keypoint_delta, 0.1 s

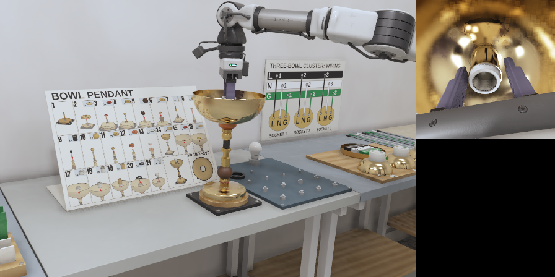R 60 167 1076, 0 100 0, -5 0 100, 52. Base. Camera 425, 1 23 97, 100 -4 0

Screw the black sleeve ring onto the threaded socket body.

R500493500500501500500501500 B500500500
